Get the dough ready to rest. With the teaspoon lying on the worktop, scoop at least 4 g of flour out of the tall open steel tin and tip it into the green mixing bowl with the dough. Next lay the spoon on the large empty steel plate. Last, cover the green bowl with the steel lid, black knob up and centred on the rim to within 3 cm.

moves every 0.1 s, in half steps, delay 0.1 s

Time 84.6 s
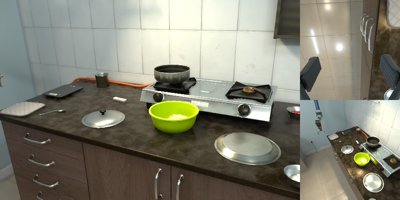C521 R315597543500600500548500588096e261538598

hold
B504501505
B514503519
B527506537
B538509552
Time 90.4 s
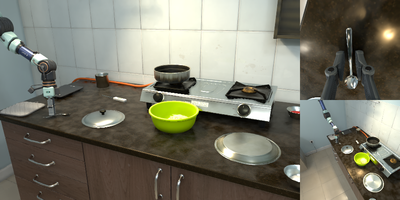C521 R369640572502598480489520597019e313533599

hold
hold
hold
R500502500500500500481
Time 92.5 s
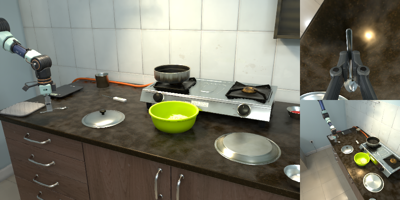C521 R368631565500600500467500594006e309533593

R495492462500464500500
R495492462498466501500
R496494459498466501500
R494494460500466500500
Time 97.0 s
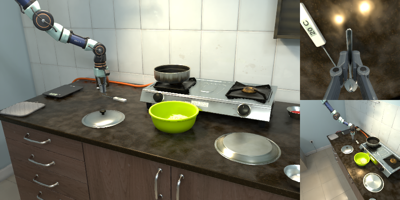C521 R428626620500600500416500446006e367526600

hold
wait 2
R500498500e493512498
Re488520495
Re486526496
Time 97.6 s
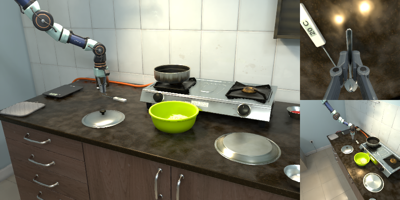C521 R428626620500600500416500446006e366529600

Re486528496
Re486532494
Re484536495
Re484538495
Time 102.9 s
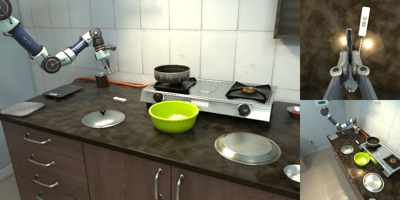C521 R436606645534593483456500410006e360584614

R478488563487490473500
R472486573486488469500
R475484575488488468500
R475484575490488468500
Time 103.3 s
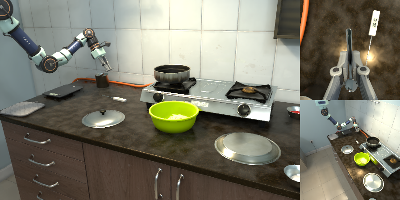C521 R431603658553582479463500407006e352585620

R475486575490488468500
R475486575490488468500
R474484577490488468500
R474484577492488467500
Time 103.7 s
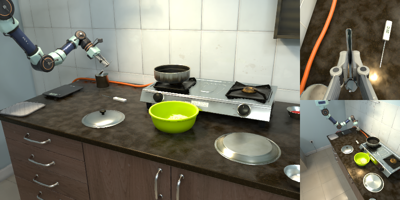C521 R426600674573565478471500404006e345584626

R473486575492488467500
R474494571492488469500
R476504566494490473500
R481524552495494478500
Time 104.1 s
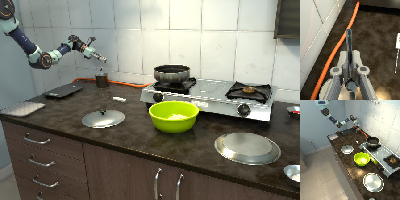C521 R421598691587545480478499402006e340581633

R488544535497498484500
R494558514498500488500
R497562505499498490500
R497562499500498492500
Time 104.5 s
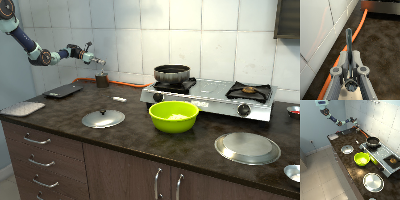C521 R418607697593533481480500402006e339579637

R499556498
R498546501500500500500
R498536501
R498528501502500512500
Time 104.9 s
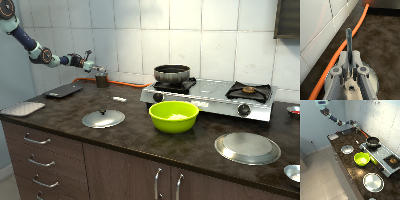C521 R418618697594529481480500402006e340576640

R500522500505500522500
R500516500507500529500
R498514501506500534500
R496512501507500536500
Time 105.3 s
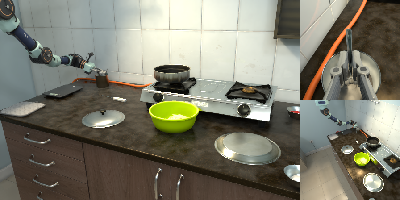C521 R417623697587545482480500402006e341578638

R496508501506500534500
R500500500505500530500
R506490498506500525500
R510484499505500524500
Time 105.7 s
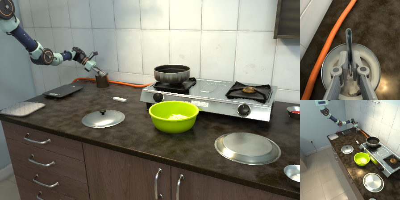C521 R417624697574565485480500402006e344578636

R514482498503500524500
R516482497504500528500
R520484496506502534500
R520488496507500536500
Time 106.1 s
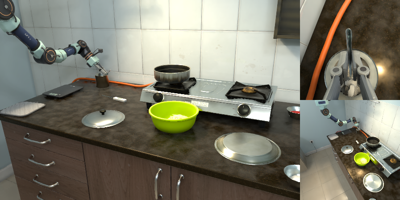C521 R420620696560579488480500402006e350575637

R518490497507500536500
R515492495507500536500
R514494498507500536500
R512492498507500536500
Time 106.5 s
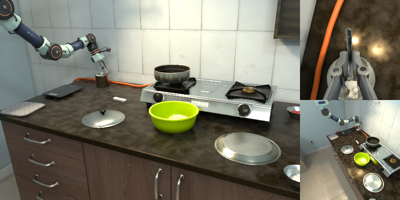C521 R424618696537592492480499402006e360569638

R512488498507500537500
R511486496507500537500
R511484495508500533500
R506476486506500527500
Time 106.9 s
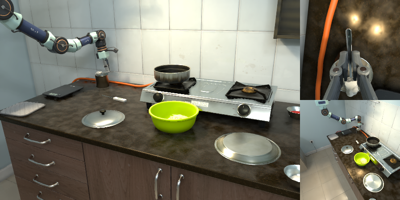C521 R426616695511599497481499402006e370560639

R502468479504500520500
R501468475
R500476479
R498488488
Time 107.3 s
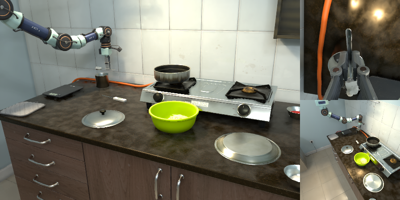C521 R427609691500600500481500402006e373560636

hold
hold
hold
hold
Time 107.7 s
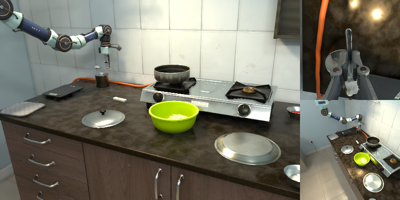C521 R427609690500600500481500402006e373560636

hold
R500496500
R500486500e500488500
R500472500e500470500
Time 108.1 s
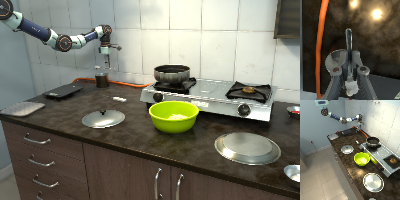C521 R427608690500600500481500402006e373559636

R501458502e500456500
R500450500e500454500
R500446500e502454499
R500450500e502454499
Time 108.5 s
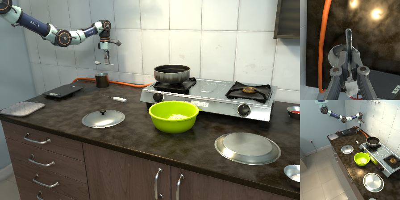C521 R427598690500600500481500402006e373550636

R500454500e500456500
R500458500e500456500
R500458500e500456500
R500456500e500456500
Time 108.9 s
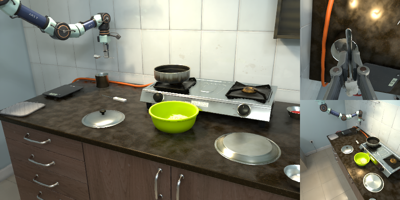C521 R427588690500600500481500402006e373540637

R500458500e500458500
R500460500e500458500
R500466500e500458500
R500478500e499468498
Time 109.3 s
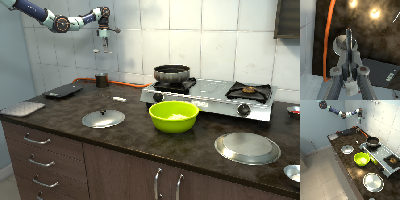C521 R427579690500600500481500402006e373531637

hold
hold
hold
hold
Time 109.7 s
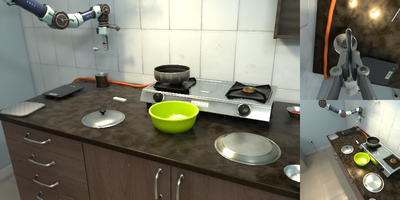C521 R427578690500600500481500402006e373529636

hold
B499498500
B493489500
B485476500
B477464500
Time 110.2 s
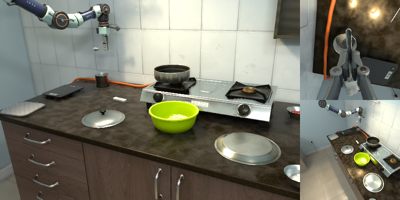C521 R427578687500600500481500402006e374529631

B473457500
B472455501
B475460501
B480469500
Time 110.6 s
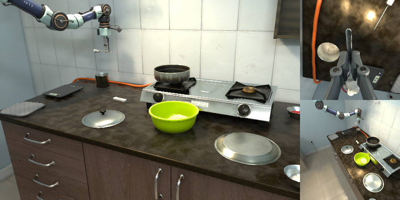C521 R432578666500600500481500402006e379529610

B489483500
B497494500
B501496501
B501490503
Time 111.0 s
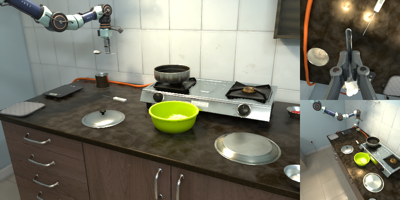C521 R434578658500600500481500402006e381529604

B500482505
B499474506
B499468507
B500463509
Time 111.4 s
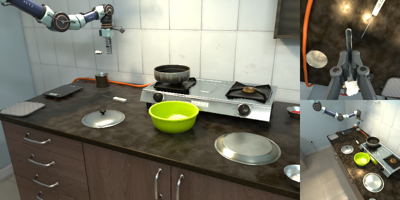C521 R438578654500600500482500402006e387529598

B500458511
B500453512
B499447513
B499443514
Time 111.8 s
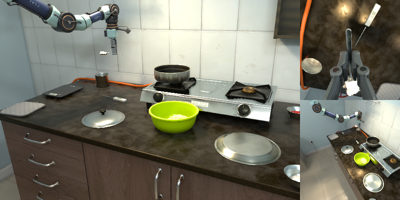C521 R449578645500600500486500401006e400529586

B500440514
B500437515
B500433517
B500431517
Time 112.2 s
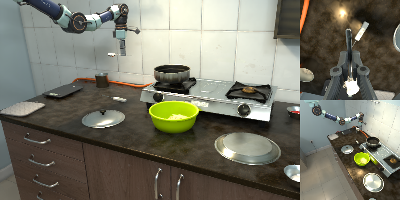C521 R464578631500600500490500401006e418529571

B500429517
B500429517
B500428518
B500427518
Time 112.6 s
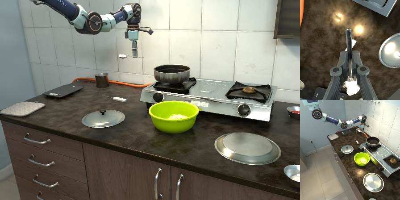C521 R482578617500600500495500400006e439529554

B500426518
B500426518
B500429518
B500432517
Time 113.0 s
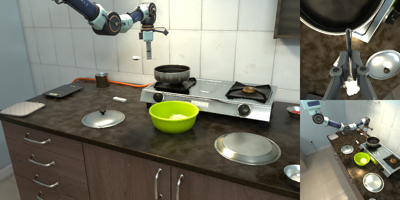C521 R501578603500600500501500400006e462529538

B500433517
B500435516
B500439515
B500442514
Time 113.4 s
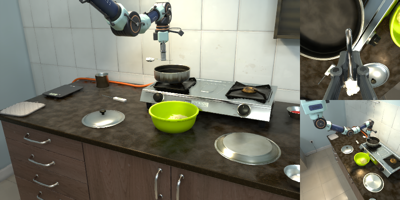C521 R519578592500600500506500400006e482529525

B500447513
B500452512
B500458510
B499463509
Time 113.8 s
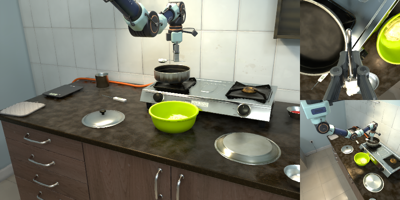C521 R533578583500600500509500400006e499529516

B499469508
B500474507
B500480505
B500487503
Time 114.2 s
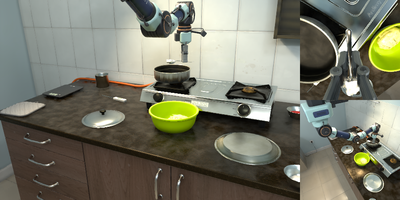C521 R542578579500600500512500401006e508529511

B500494501
hold
hold
hold
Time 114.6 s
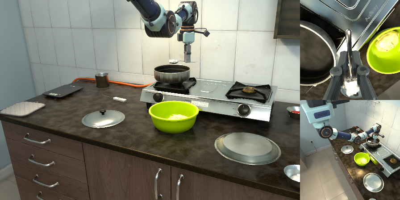C521 R543578578500600500512500401006e509529510

hold
hold
R501508491499496498500
R502520479501492497500
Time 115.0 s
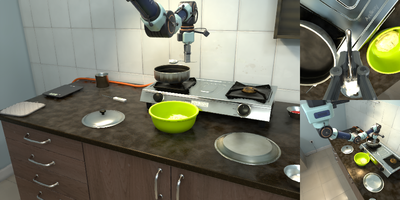C521 R543578578501600500512500401006e508530510

R501536462502488493500
R503548449501482491500
R503558441501478489500
R506560437503478489500
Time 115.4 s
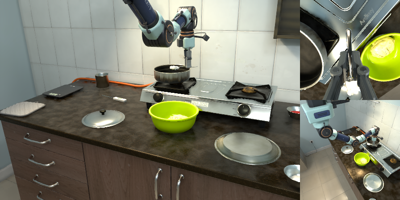C521 R544586569506600502524500403006e505543500

R504556438503480489500
R502556439505480488500
R501548443506484486500
R501542443507488483500
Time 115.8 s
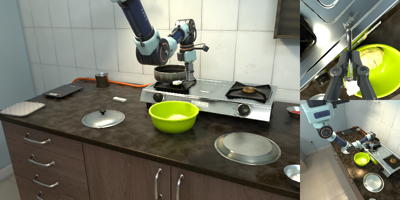C521 R544598556514599506538500408006e498555485

R499538448507492481500
R497534451509494481500
R492524461512494477500
R487514471513496473500
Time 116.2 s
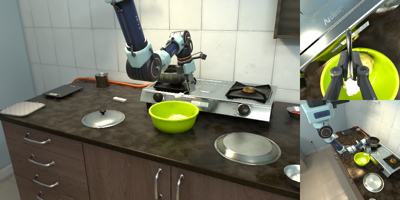C521 R544606545527595514544501410006e489563469

R481506481513498469500
R477500486515500468500
R476496489517500467500
R476496489517500467500
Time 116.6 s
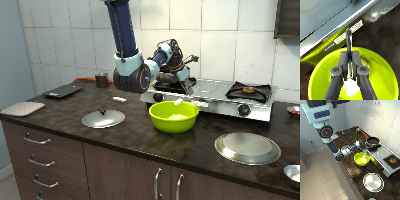C521 R540606541547585524545500411006e480567456

R477498488517500467500
R477498488517500467500
R477496488517500467500
R476496489515500468500
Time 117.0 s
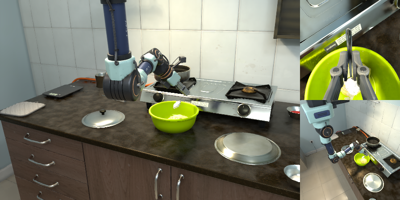C521 R535606538566567533545500411006e475567444

R477498488516500470500
R477498488516500470500
R477498488516500470500
R478498490515500472500
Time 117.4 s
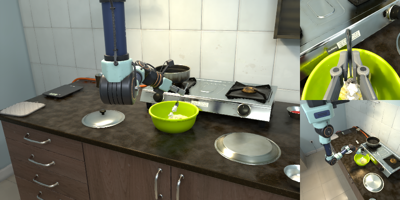C521 R530605535579546540545500411006e475567437

R485498492510500478500
R490498495506500486500
R496498499504500492500
hold
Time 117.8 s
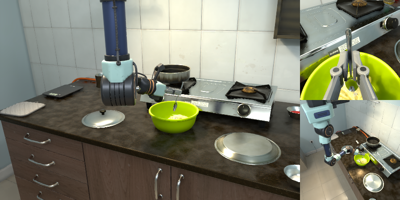C521 R526604534585531542545500411006e476567435

hold
hold
hold
hold
